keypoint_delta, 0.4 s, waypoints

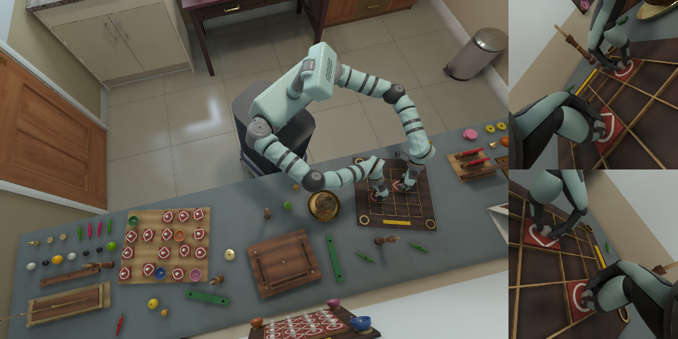R 506 1148 281, -1 100 -7, 56 -5 -83, 5, tips 13 29 105, 19 49 105, 5 46 105. L 629 1146 330, 3 100 -3, 15 3 99, 5, tips 13 -29 104, 21 -48 105, 5 -45 106. Base. Camera 1182, -6 94 35, 100 7 0

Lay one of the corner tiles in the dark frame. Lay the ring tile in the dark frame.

R500501500502499496496500505t500501500i500499500m500499500 L500502500499500495500500504t500501500i500501500m500501500 B500500500
